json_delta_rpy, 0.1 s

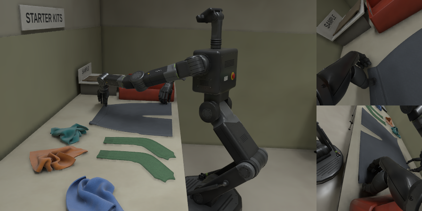R 394 -85 18, 0 0 -100, -17 99 0, 45, tips 15 17 124, 21 77 125, 4 77 125, -12 78 122, -28 80 109. L 687 249 18, 0 0 -100, -76 65 0, 46, tips 15 -17 124, 21 -77 125, 4 -77 125, -12 -78 122, -28 -80 109. Base. Camera -725 1603 602, 55 -78 -29, -81 -59 4

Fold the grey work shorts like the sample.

{"right": {"position": {"x": -0.1, "y": 0.5, "z": -2.0}}, "left": {"position": {"x": 0.6, "y": 0.6, "z": -1.1}, "grip": 0.48}}
